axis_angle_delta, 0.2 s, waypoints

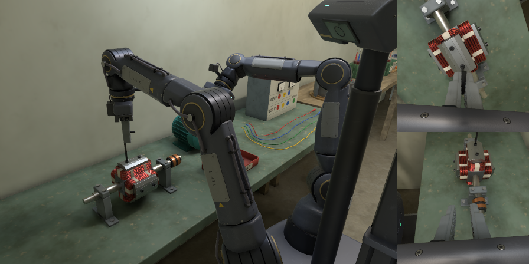R 452 -34 252, 7 73 -68, 100 -1 9, 20. L 509 219 236, -1 0 -100, -84 55 1, 4. Base. Camera -178 607 599, 65 -64 -41, -70 -71 1

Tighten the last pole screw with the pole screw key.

right position: 0.0 0.0 0.0; rotation: 0.36 -0.87 -0.34 0.1
left position: -0.1 0.0 -0.4; rotation: 0.00 0.01 -1.00 6.0; gripper: 0.0
base: 0.0 0.0 0.0
